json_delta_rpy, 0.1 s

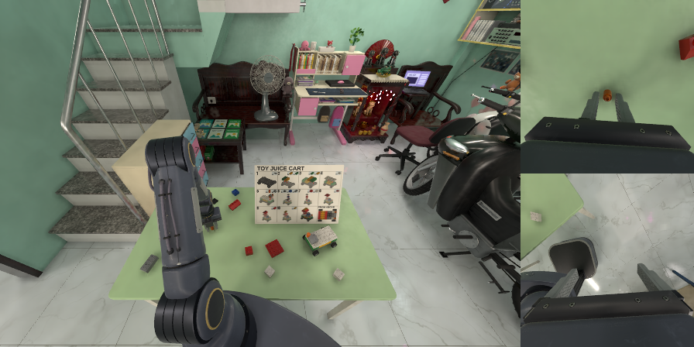R 221 -440 1015, 0 1 -100, -10 -99 -1, 110. L 359 428 739, 0 0 -100, 68 -73 0, 30. Base. Camera 48 34 1504, 67 30 -68, 40 -91 0

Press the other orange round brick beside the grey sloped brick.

{"left": {"grip": 0.06}}
